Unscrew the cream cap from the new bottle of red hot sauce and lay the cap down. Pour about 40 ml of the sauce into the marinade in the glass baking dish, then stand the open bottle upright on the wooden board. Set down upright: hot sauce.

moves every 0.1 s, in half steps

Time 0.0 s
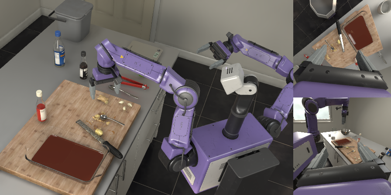C543 R602753599419511443442475578094e714754580 L490755525500600500409500458094e567722499

hold
L500502500
L498512500493504498500
L494530501485510491500e478500503
L491552504474518486500e460502506
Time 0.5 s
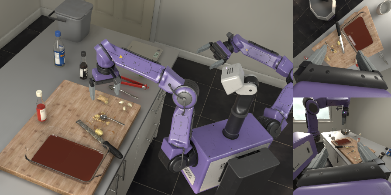C543 R602753599419511443442475578094e714754580 L490757525502600495408500461094e566722500

L487572505462526480500e444504506
L483588506454536478500e429508511
L479600507446546474500e415514513
L474606511444556475500e402522514
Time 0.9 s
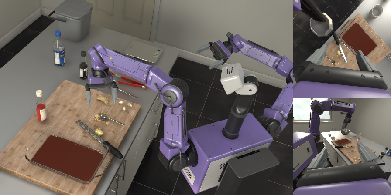C543 R602753599419511443442475578094e714754580 L487772526511594469402505480094e556723501

L469606516444564475500e392530512
L463604524447570476500e387538509
L458598531452576481500e384548506
L450590541461578485500e385556500
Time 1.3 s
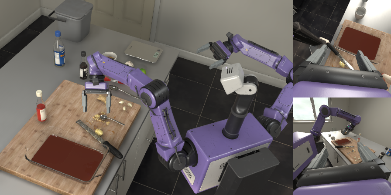C543 R602753599419511443442475578094e714754580 L481788530504579439403517516094e538728503

L444578551473578490500e387562493
L440564558483574496500e392568487
L437550561492566502500e400570479
L434536557501558506500e409572475
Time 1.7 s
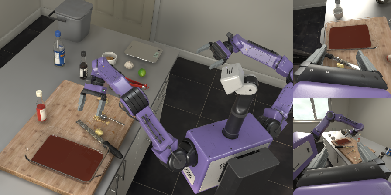C543 R602753599419511443442475578094e714754580 L471799539480572434417523551094e520739502

L432522552509548510500e418570469
L432510541514538513500e430566466
L435500528514528515500e442560465
L438492517514520515500e453552468
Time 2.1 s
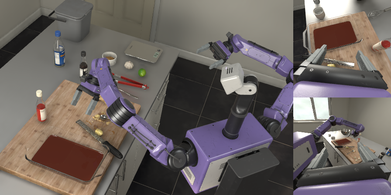C543 R602753599419511443442475578094e714754580 L461801546462574445429515568094e508750498

L449490509512514514500e464542472
L460490504509508510500e474532478
L476492502506504507500
hold
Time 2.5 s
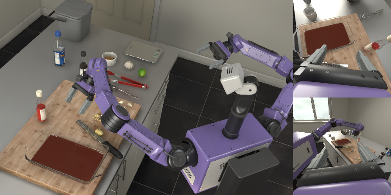C543 R602753599419511443442475578094e714754580 L454799547456575450431507572094e503756494

L496498499
L498500500500502502500
L500500500
hold
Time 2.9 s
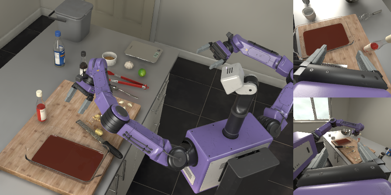C543 R602753599419511443442475578094e714754580 L454799547455574451432506573094e502756493

hold
L495504505499504502500
L488510511498512507500
L473524525496524516500
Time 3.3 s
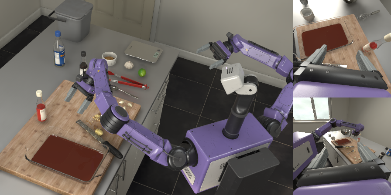C543 R602753599419511443442475578094e714754580 L453800548451573452434506575094e502757493

L462536538496538524500
L450548547494548532500
L443552553493554537500
L437554555493558539500
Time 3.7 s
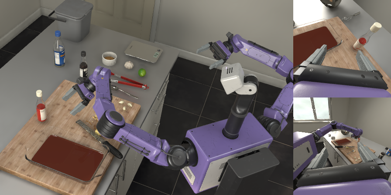C543 R602753599419511443442475578094e714754580 L445807555429561464455499589094e499763493

L435554553491560539500e476556477
L433554547491560539500
L433554539491560537500
L437548530492554535500
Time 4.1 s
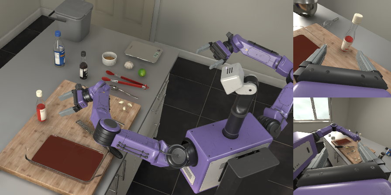C543 R602753599419511443442475578094e714754580 L434816563410543488486498599094e495772489

L446542522493548531500
L458530514495534522500
L471524509497522513500
L483514504499512506500
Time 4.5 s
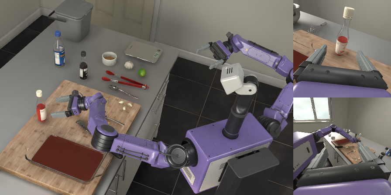C543 R602753599419511443442475578094e714754580 L427821565405532504504500600094e494776485

hold
hold
hold
hold
L494502499
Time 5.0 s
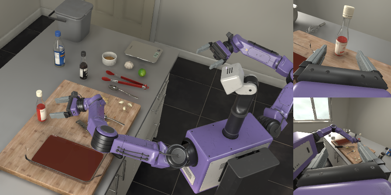C543 R602753599419511443442475578094e714754580 L427821565405531506506500600094e494776484

L482504500
L463508499
L444512499498500500496
L428518501e500512527
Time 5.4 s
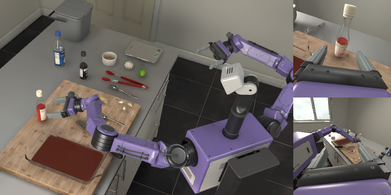C543 R602753599419511443442475578094e714754580 L422823565405531506506500600090e494776486

L422522503500500500491
L427522504
L435520504500500500497
L451514502
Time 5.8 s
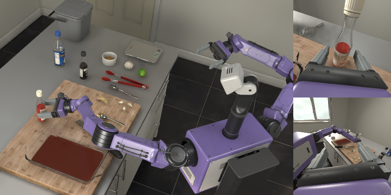C543 R602753599419511443442475578094e714754580 L410826565405531505505500600078e494778491

L467510502
hold
L494504499
hold
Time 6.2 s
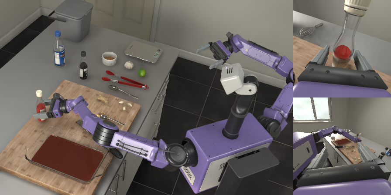C543 R602753599419511443442475578094e714754580 L406827566405531505505500600078e494779494

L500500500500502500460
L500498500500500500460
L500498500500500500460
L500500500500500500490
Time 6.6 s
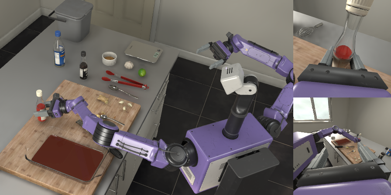C543 R602753599419511443442475578094e714754580 L405828566405531505506500600049e494779494

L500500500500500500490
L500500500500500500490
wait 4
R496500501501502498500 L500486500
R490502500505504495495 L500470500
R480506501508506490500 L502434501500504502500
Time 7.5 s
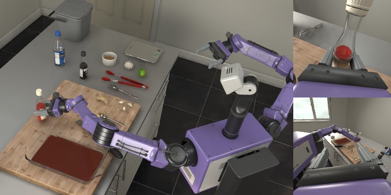C543 R601753599418513444443475578089e714754580 L405825566405531505506501600050e494779494

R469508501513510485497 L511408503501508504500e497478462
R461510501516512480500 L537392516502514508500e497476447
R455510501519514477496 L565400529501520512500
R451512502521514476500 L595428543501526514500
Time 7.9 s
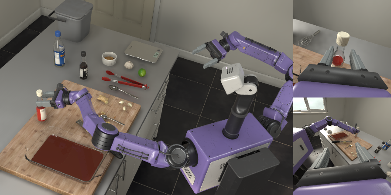C543 R595755599417527451445474579082e710748579 L412809568405527513514500599051e494775486

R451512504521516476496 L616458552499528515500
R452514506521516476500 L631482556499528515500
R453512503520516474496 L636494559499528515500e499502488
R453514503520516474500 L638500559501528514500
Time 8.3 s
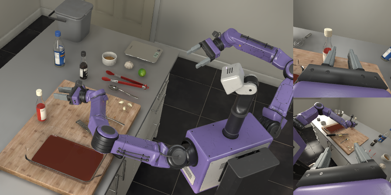C543 R587757600418543462448473581074e703740575 L432805577406520528529502596039e494773481

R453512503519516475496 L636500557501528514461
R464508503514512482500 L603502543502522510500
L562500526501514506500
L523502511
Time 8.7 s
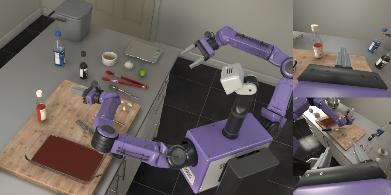C543 R582759600421554470450472582070e696734571 L448805584409514539540503592000e494773482

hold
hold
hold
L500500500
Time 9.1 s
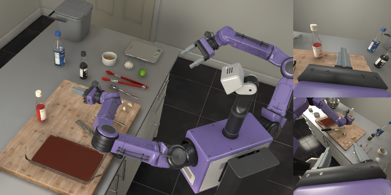C543 R582759600421554471450471582070e696734571 L448805584409514539540503592000e494773482

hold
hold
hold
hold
